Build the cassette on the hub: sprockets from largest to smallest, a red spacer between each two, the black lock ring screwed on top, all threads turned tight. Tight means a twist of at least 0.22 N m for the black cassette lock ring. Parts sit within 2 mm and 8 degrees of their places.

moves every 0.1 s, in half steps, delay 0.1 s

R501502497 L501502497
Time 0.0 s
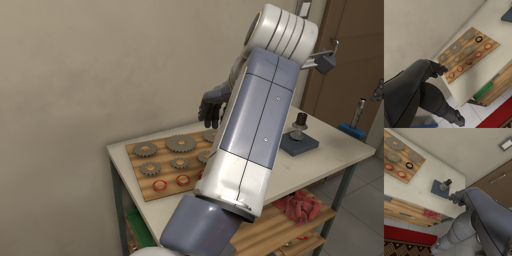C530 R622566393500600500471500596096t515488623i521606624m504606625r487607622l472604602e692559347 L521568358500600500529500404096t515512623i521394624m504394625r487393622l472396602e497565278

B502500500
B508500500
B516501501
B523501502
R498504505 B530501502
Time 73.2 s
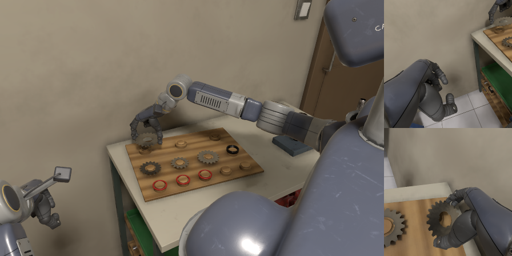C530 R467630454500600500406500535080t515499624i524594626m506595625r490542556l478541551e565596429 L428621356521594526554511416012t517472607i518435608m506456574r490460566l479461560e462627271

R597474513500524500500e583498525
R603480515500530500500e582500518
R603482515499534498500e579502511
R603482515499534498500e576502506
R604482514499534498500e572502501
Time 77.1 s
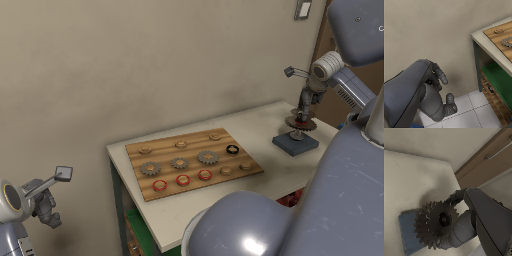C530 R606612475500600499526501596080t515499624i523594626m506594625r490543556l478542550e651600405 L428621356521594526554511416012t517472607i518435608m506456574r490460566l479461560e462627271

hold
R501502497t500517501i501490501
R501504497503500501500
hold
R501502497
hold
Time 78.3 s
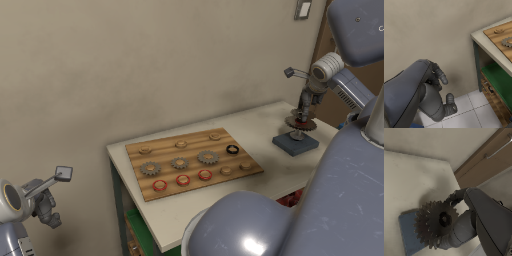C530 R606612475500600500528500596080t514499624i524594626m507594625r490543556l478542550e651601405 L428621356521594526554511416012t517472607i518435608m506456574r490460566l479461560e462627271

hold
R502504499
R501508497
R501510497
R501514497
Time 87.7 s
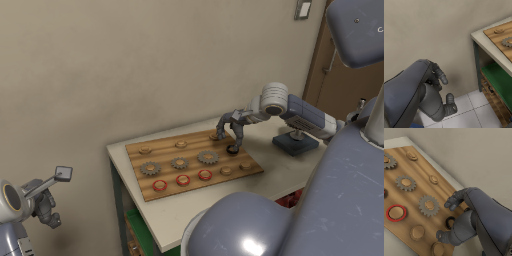C530 R532622434496600506444492582053t515513625i523580626m507581625r490540566l478539560e619609425 L428621356521594526554511416012t517472607i518435608m506456574r490460566l479461560e462627271

R432536442493500495500e413494522
R441538451496500495500e423502510
R459544464497500499500e453514498
R479546479e483518493
R494536492
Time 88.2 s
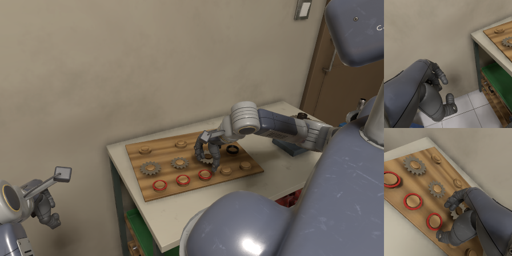C530 R516633421500600501444499583053t515513625i523580626m507581625r490540566l478539560e598610429 L428621356521594526554511416012t517472607i518435608m506456574r490460566l479461560e462627271

R501522497
R502510499
hold
R502502499
hold
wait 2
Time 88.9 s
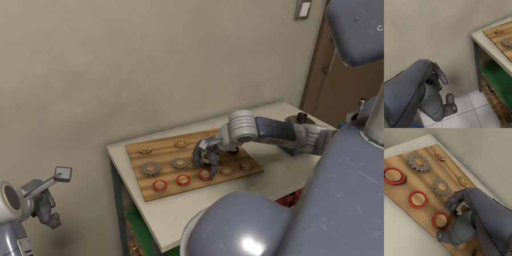C530 R515637420499600501444498583053t515513625i523580626m507581625r490540566l478539560e599613428 L428621356521594526554511416012t517472607i518435608m506456574r490460566l479461560e462627271

R503502501
hold
R503502501
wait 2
R502508499
R502514499
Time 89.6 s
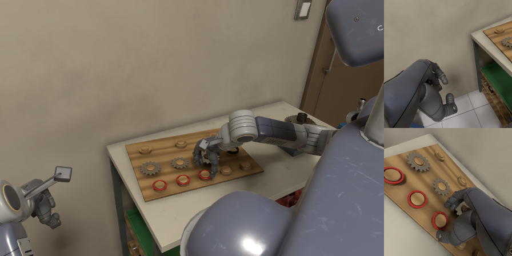C530 R516637420499600501444498583053t515513625i523580626m507581625r490540566l478539560e599613428 L428621356521594526554511416012t517472607i518435608m506456574r490460566l479461560e462627271

R502518499
R502520499
R502518499
R502512499
R502506499
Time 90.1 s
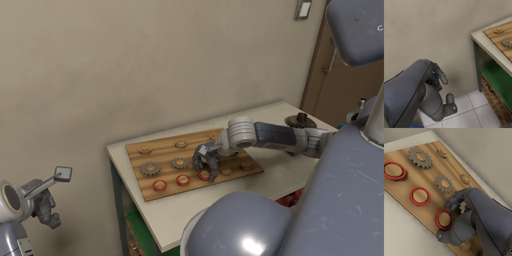C530 R515641420499600501444498583053t515513625i523580626m507581625r490540566l478539560e600615426 L428621356521594526554511416012t517472607i518435608m506456574r490460566l479461560e462627271

hold
hold
Rt500505500i500496500m500496500
Rt500506500i500495500m500495500
Ri500495500m500495500
Rt500505500i500495500m500495500
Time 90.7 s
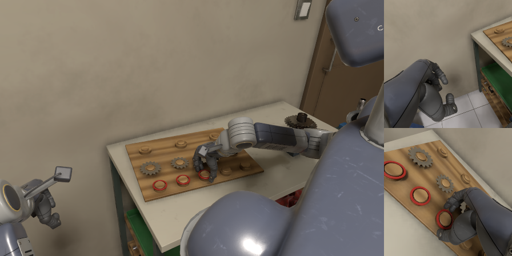C530 R515642420499600501444498583045t515517625i523577626m507577625r490540566l478539560e601616426 L428621356521594526554511416012t517472607i518435608m506456574r490460566l479461560e462627271

Rt500502500i500498500m500499500
Rt500506499i500496499m500497499r500500499l501500499
Rt501511498i500494499m500496499r500500497l501500497
Rt501513497m500494498
Rt501513498i499492499m500493499r500500497l501500497
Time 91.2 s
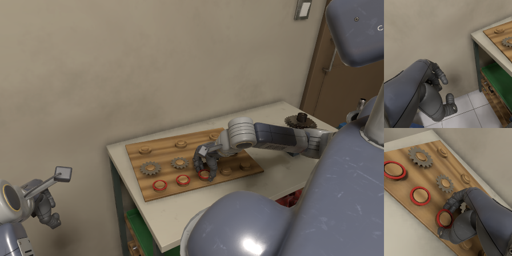C530 R515642420499600501444498583038t515521624i524574625m506574625r490540564l479539558e601616426 L428621356521594526554511416012t517472607i518435608m506456574r490460566l479461560e462627271

Rr500500497l501500497
Rt501512498
Ri499493499m500495499r500500497l500500498
Rt501510498i499495499m500496499r500500497l500500498
Rt500507499i499496499m500497499l500500498
R502496499t500506499m500498499r499501498l500501499
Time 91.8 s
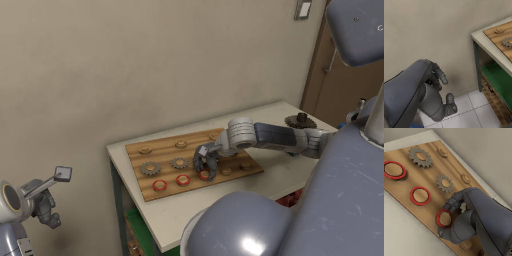C530 R515642420499600501444498583038t515520625i524573626m507573625r491540559l479539554e601616426 L428621356521594526554511416012t517472607i518435608m506456574r490460566l479461560e462627271

R504488498i500497499r499502500
R504478498t501508498i500496499m500497499l500501500
R504468500t501510498i500495499m500496499r500502499l500501499
R514454507t501512498i499493499m500495499e499472516
R530442517t501513498m500494499r500501498
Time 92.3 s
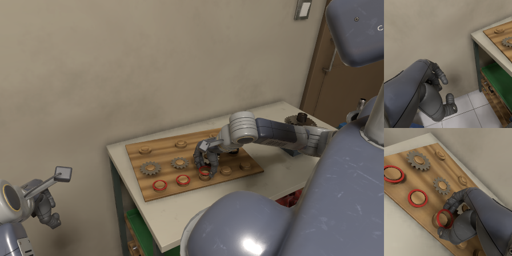C530 R516637421499600501444498583038t515520624i524573625m507574625r490542558l478541553e599614427 L428621356521594526554511416012t517472607i518435608m506456574r490460566l479461560e462627271

R555448531l500501499
R576460543i499493499
R585470548e589494482
R586472550t501512498e590494475
R586474550t501511498i499494499m500495498e582496467
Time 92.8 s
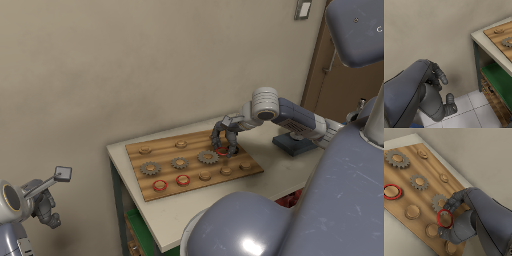C530 R532624430499600502444498583038t515521624i524573625m507573625r490543556l478542551e614609427 L428621356521594526554511416012t517472607i518435608m506456574r490460566l479461560e462627271

R584474551t501510498e576498464
R586474550e568496461
R586472550m500496499e557496462
R586472550t501512498m500495499e553492463
R584474551t501513498i499493499
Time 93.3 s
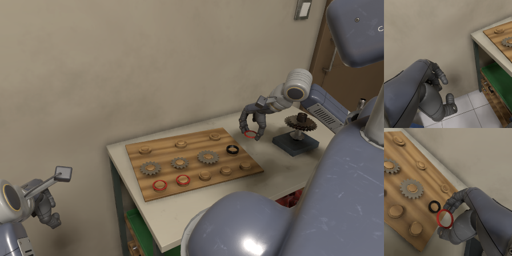C530 R555616444499600502444498583038t515520624i524573625m507573625r490543556l478542551e635609416 L428621356521594526554511416012t517472607i518435608m506456574r490460566l479461560e462627271

R583474549
R585474548
R586474550t501512498
R586478550t501511498e526482481
R586484550i499494499m500495499e524482482
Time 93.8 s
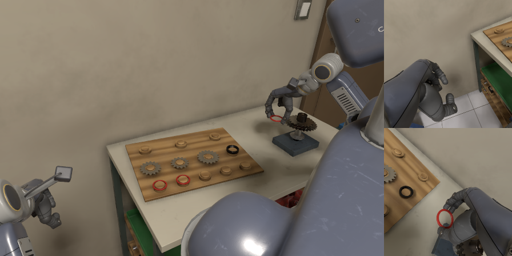C530 R579608458499600501444498583038t515521624i524573625m507573625r490543556l478542551e646608407 L428621356521594526554511416012t517472607i518435608m506456574r490460566l479461560e462627271

R586488550t501510498e518484487
R581494548m500496499e515488489
R574500542
R558510532
R539520521
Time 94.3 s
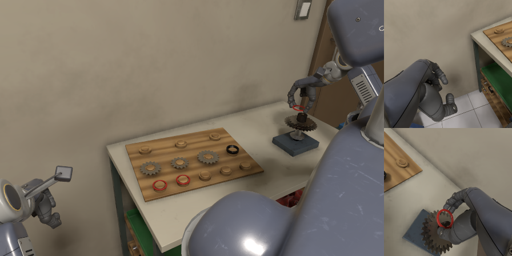C530 R601605472499600501444498583038t515520624i523573625m507573625r490543556l478542551e651605403 L428620356521594526554511416012t517472607i518435608m506456574r490460566l479461560e462627271

R520526510
R507528501t501512498m500495499
R501522497
R499514498
R499508498
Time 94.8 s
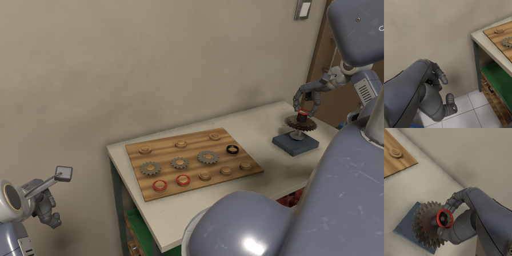C530 R607611475499600502444498583038t515520624i523573625m507573625r490543556l478542551e650609400 L428621356521594526554511416012t517472607i518435608m506456574r490460566l479461560e462627271

hold
hold
Rt500511498
hold
R500500496
hold
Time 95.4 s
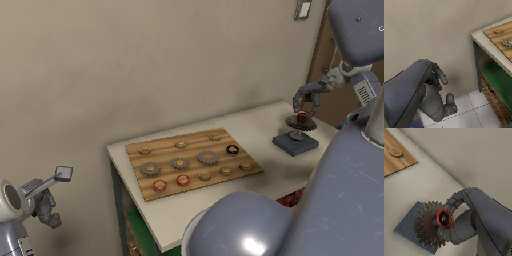C530 R606612475499600502444498583038t515520624i523573625m507573625r490543556l478542551e650609400 L428621356521594526554511416012t517472607i518435608m506456574r490460566l479461560e462627271

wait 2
R499502498
R497504499
hold
Rt501510499
R501502497
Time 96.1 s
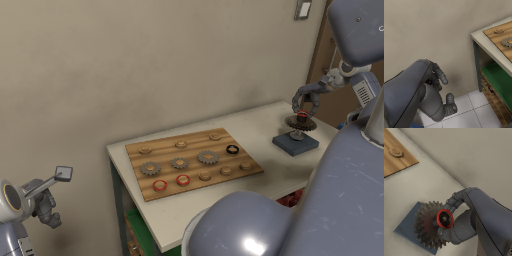C530 R606612475499600502444498583038t515520624i523573625m507573625r490543556l478542551e650610400 L428621356521594526554511416012t517472607i518435608m506456574r490460566l479461560e462627271

hold
Rt501510498i500495499m500496499
Rt501509498m500497499
R501502497t501507499i500496499
R501504497
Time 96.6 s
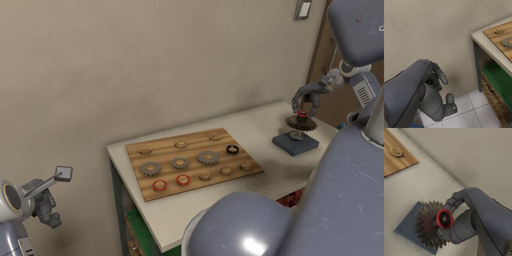C530 R606612475499600502444498583038t515520624i524573625m507573625r490543556l478542551e650610400 L428621356521594526554511416012t517472607i518435608m506456574r490460566l479461560e462627271

R501508497t501510499i499495500m500496499
R501514497t502512498i499494499m500495499
R499518498
R499518498t501510498i499494499
R501516497t501507499i499496499m500497499
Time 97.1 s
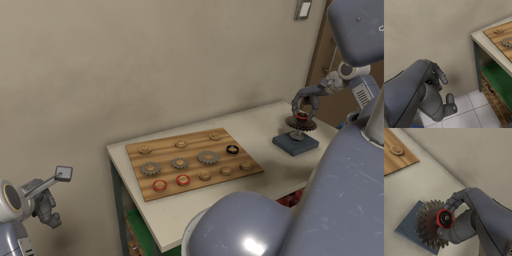C530 R606615475499600502444498583038t516520625i524573625m507573625r490543556l478542551e650612399 L428621356521594526554511416012t517472607i518435608m506456574r490460566l479461560e462627271

Rt500502500i500499500m500499500
Rt500499500i500501500m500501500
Rt500498500i500502500m500502500
Rt500497500i500503500m500504500
Rt500496500i500504500m500505500
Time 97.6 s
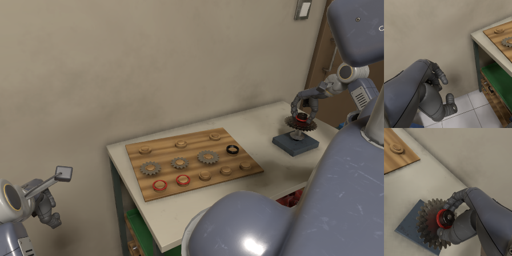C530 R606617475499600502444498583041t515518625i524575626m507575625r490543556l478542551e649613398 L428621356521594526554511416012t517472607i518435608m506456574r490460566l479461560e462627271

Rt500493500i500507500m500506500r500499502l501498502
Rt500495500r500498506l500499503
Rr500499505l501498505
Ri500501500r500499503l500499503
Rr500500502
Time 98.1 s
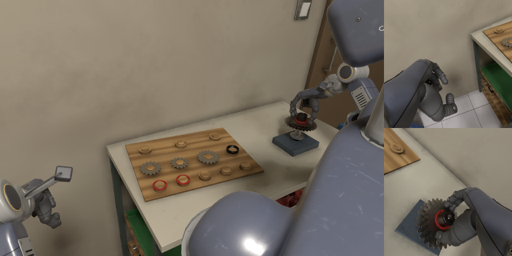C530 R606617475499600502444498583055t515512625i524582625m507581625r490541561l478540554e649613398 L428621356521594526554511416012t517472607i518435608m506456574r490460566l479461560e462627271

Rr500500502l500500502
Rr500500503
hold
Rr500500502l500500502
Rt500496500i500504500m500505500
R501490497t500487500i500512500m500513500e506486504
R499474498t500486500i500514500m500514500r500499501e509476509
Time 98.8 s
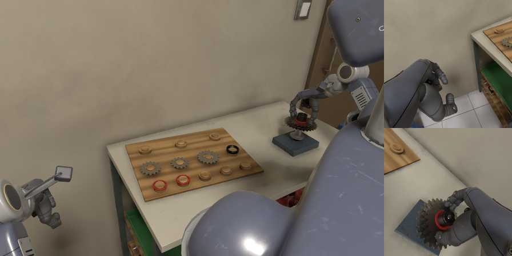C530 R606617475499600502444498583059t515510625i524584626m507584625r490541565l478540559e649613398 L428621356521594526554511416012t517472607i518435608m506456574r490460566l479461560e462627271

R499454498l501499501e507466519
R493442495e505460524
R475452490e500466524
R454472482e494480520
R432492473500502500500
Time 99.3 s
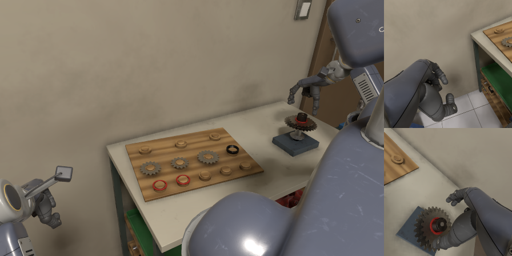C530 R602605473499600502444498583084t515497625i524596626m507596625r490540566l479539560e651605403 L428621356521594526554511416012t517472607i518435608m506456574r490460566l479461560e462627271

R414508468500504500500
R408518466500504500500
R408522466500504500500e474502528
R408526466e472500529
R410530465500502500500e466504532
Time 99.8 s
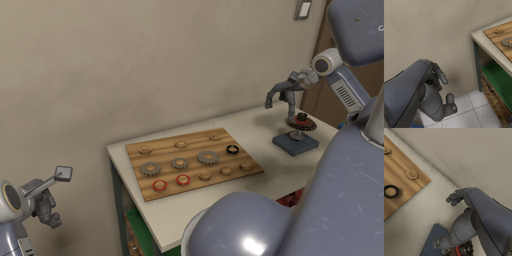C530 R578608465500600502447498585084t515497625i524597626m507596625r490540566l479539560e645606409 L428621356521594526554511416012t517472607i518435608m506456574r490460566l479461560e462627271

R413534466500504500500e459504535
R411536467498504501500e455506535
R411536467e448504536
R411534467500504500500
R413534466
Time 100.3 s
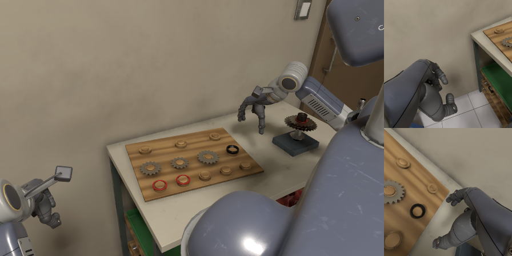C530 R553617456500600501449499586084t515497625i524597626m507596625r490540566l479539560e634607418 L428621356521594526554511416012t517472607i518435608m506456574r490460566l479461560e462627271

R413534466501504502500
R411534467e429500532
R414534468500502500500e425498529
R422536471500502500500e431500522
R432540475
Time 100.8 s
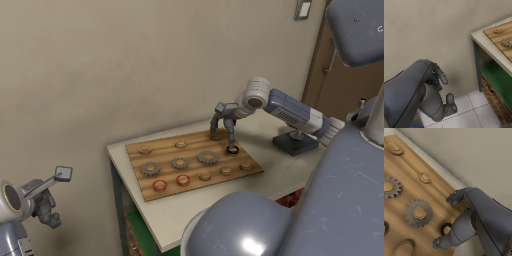C530 R528626447500600501452499588084t515497625i524597626m507596625r490540566l479539560e615608427 L428621356521594526554511416012t517472607i518435608m506456574r490460566l479461560e462627271

R456542483
R478542491500502500500
R493534495
R499522498
R502510499
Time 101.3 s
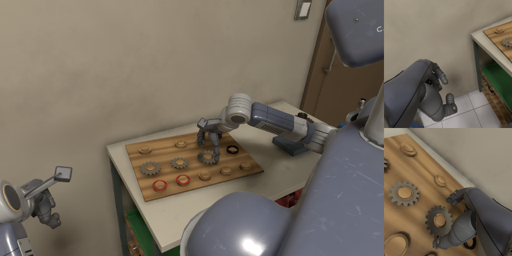C530 R519636444500600501453499588084t515497625i524597626m507596625r490540566l479539560e606612427 L428621356521594526554511416012t517472607i518435608m506456574r490460566l479461560e462627271

hold
R502502499
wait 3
R503500501
hold
R503502501
hold
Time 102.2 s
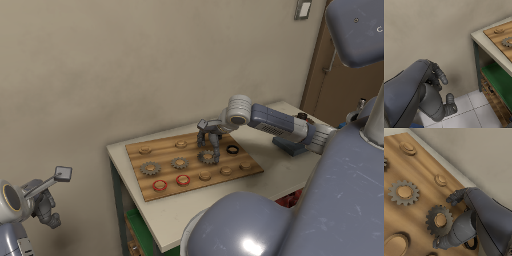C530 R519637445500600501453499588084t515497625i524597626m507596625r490540566l479539560e606613427 L428621356521594526554511416012t517472607i518435608m506456574r490460566l479461560e462627271

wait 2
R501506497
R501514497
R502518499
R502520499
R504516498
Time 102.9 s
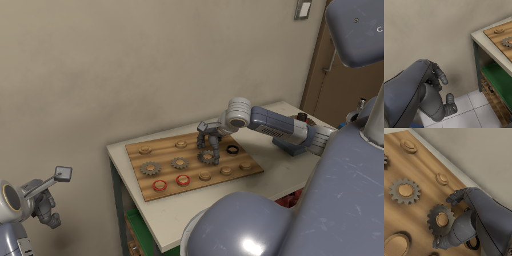C530 R519639444500600501453499588084t515497625i524597626m507596625r490540566l479539560e607614426 L428621356521594526554511416012t517472607i518435608m506456574r490460566l479461560e462627271

R502512499e504498500
hold
hold
hold
Rt500507500i500492500m500495500
Rt500510500i500490500
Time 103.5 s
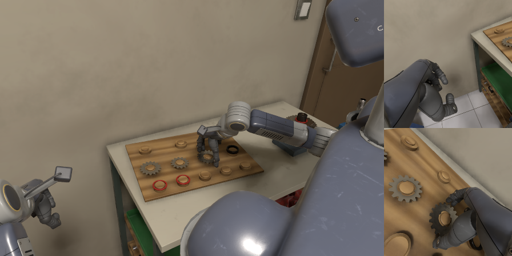C530 R519642444500600501453499588084t515497625i524597626m507596625r490540566l479539560e607615425 L428621356521594526554511416012t517472607i518435608m506456574r490460566l479461560e462627271

Ri500496500m500495500
Rt500499500m500495500
Rt500501500i500498500m500499500
Rt500506500i499495500m500497500r500501498l500501498
Rt500514500i499492500m500495500r500500497l501500497
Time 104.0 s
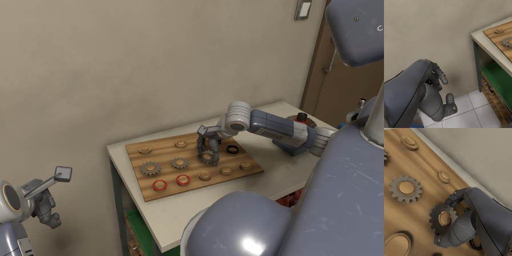C530 R519642444500600501453499588073t515503625i524591626m507590625r490540566l479539560e607615425 L428621356521594526554511416012t517472607i518435608m506456574r490460566l479461560e462627271

Rt500515500r500500497l501500497
Rt501515500i500491500m500493499r500500497l501500497
Rr500500497
Rr500500497l500500498
Rr500500497l500500498
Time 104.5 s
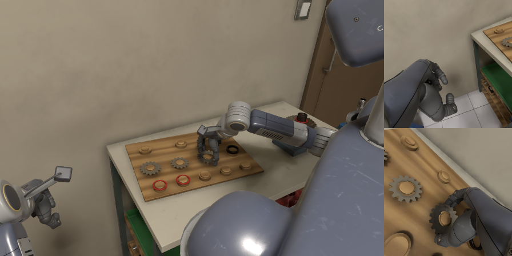C530 R519642444500600501453499588069t515505625i524589625m507589625r490540562l479539556e607615425 L428621356521594526554511416012t517472607i518435608m506456574r490460566l479461560e462627271

hold
R502498499r500501497l500501498
R502492499
R502484499
R502476499r499501498l500501498
R510460502
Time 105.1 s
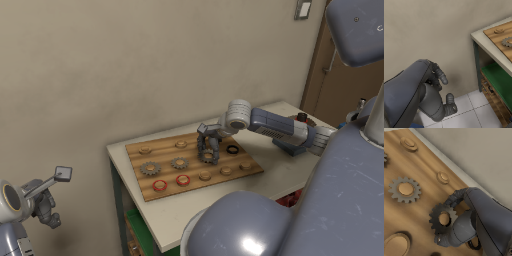C530 R519640444500600501453499588069t515505625i524589625m507589625r491541558l479540553e607614426 L428621356521594526554511416012t517472607i518435608m506456574r490460566l479461560e462627271

R523442507501502502500
R544440514500504500500i499492500r500502499l500501499e525470510
R568452523500506500500e547476500
R585462530498508501500e563486488
R592466531498508501500e567490481
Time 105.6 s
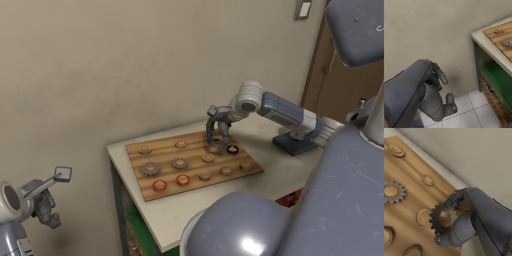C530 R528626448500600501455499589069t515505625i524589625m507589625r490543556l478542551e612608427 L428621356521594526554511416012t517472607i518435608m506456574r490460566l479461560e462627271

R592468529500506500500e565492478
R590468530500506500500e557492475
R591468532500508500500e556490473
R592468531502508499500e555486471
R592468529501508497500
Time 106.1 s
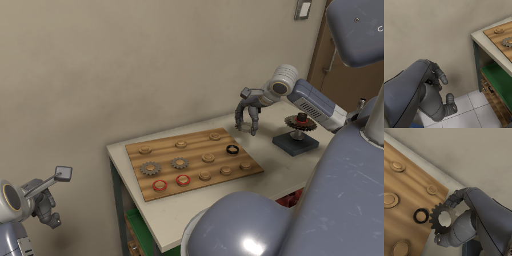C530 R554617457499600501462499592069t515505625i524589625m507589625r490543556l478542550e631607420 L428621356521594526554511416012t517472607i518435608m506456574r490460566l479461560e462627271

R590468530499508498500
R591470532500508500500
R592472531500508500500
R592478531500508500500e535486472
R592484531500508500500e535488470
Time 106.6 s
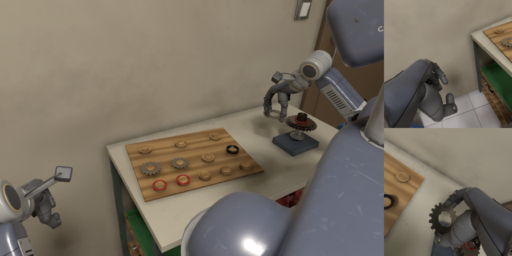C530 R579608465500600501469499595069t515505625i524589625m507589625r490543556l478542550e643605412 L428621356521594526554511416012t517472607i518435608m506456574r490460566l479461560e462627271

R592490529502506499500e528494471
R584496528502506499500e523496474
R568504523500506500500
R552516515
R531524509
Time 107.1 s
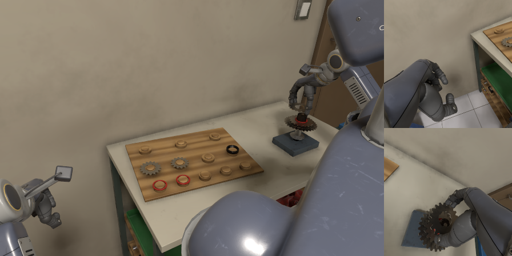C530 R602605474500600501475499597069t515505625i524589625m507589625r490543556l478542550e650604404 L428620356521594526554511416012t517472607i518435608m506456574r490460566l479461560e462627271

R512528503
R502524499
R499518498
R501510497
hold
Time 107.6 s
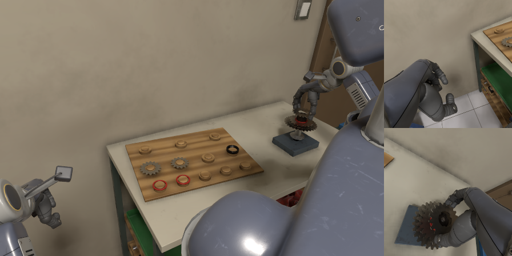C530 R606612475500600501475499597069t515505625i524589625m507589625r490543556l478542550e650609400 L428621356521594526554511416012t517472607i518435608m506456574r490460566l479461560e462627271

hold
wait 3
R498500496
hold
hold
hold
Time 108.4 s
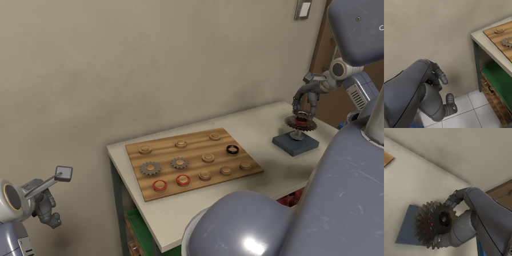C530 R606612475500600501475499597069t515505625i524589625m507589625r490543556l478542550e650609400 L428621356521594526554511416012t517472607i518435608m506456574r490460566l479461560e462627271

R502502499
R501504497
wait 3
R502502499
hold
R500504500
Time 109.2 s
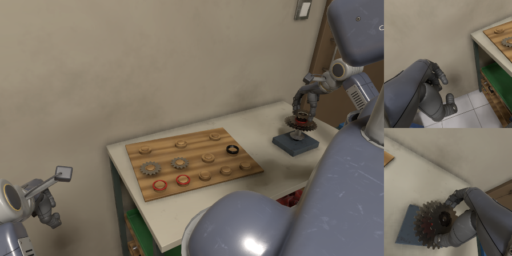C530 R606613475500600501475499597069t515505625i524589625m507589625r490543556l478542550e650609400 L428621356521594526554511416012t517472607i518435608m506456574r490460566l479461560e462627271

R499508498
R501514497
R501518497
R499518498
R502516499t501511500i500494500m499496500
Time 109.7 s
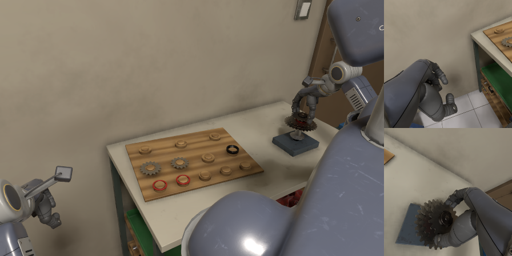C530 R606616475500600501475499597069t515505625i524589625m507589625r490543556l478542550e650611399 L428621356521594526554511416012t517472607i518435608m506456574r490460566l479461560e462627271

R502510499t500504500i500498500m500498500
Rt500499500i500501500m500501500
Rt500498500i500502500m500502500
Rt500497500i500504500m500504500
Rt500496500i500505500m500505500
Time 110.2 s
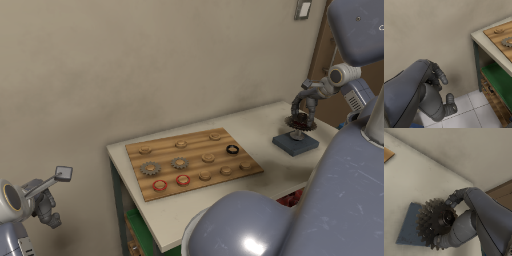C530 R606617475500600501475499597073t516502625i524590625m506590625r490543556l478542550e649613398 L428621356521594526554511416012t517472607i518435608m506456574r490460566l479461560e462627271

R501500497t500495500i500507500m500506500r500498504l500498504
Rr500499504l500499503
Rr500498507l501498506
Rl501499503
Rr500500504l500500502
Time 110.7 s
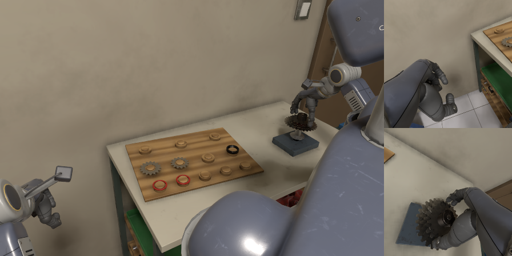C530 R606617475500600501475499597085t516497625i524598625m507597625r490541561l478540555e649613398 L428621356521594526554511416012t517472607i518435608m506456574r490460566l479461560e462627271

Rr500500502l500500502
Rr500500502
hold
Rr500500502l500500502
R501498497
R501488497
R499472498t499503500i500495500m500496500e507474514
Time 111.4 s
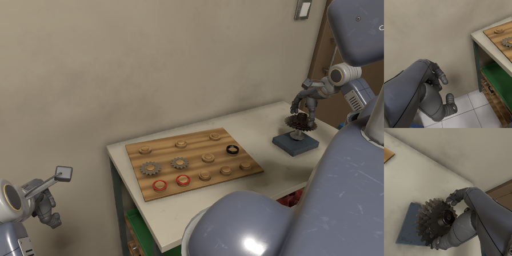C530 R606617475500600501475499597086t516497625i524598625m507597625r490541566l478539559e649613398 L428621356521594526554511416012t517472607i518435608m506456574r490460566l479461560e462627271

R496452497t499511500i500488500m500488500e507460523
R492440493i500488500m500488500e504454527
R473452482t500510500i500488500m500488500e499464525
R450474469500498500500t500503500i500495500m500495500e494482520
R428494457500494500500t500503500i500496500m500496500e486494522
